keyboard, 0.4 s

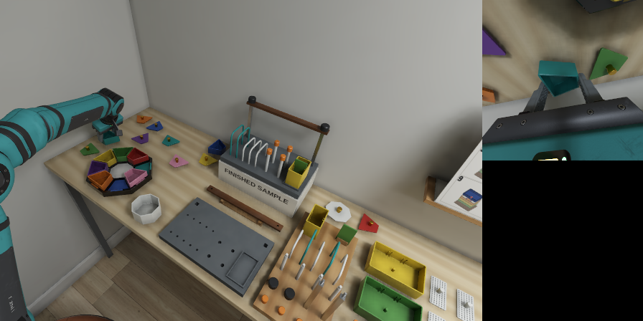R -541 726 907, -37 90 23, -54 0 -84, 58. Base. Camera 764, 5 68 73, 100 -7 0

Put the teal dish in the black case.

> d70 r54 s63 e17 x10
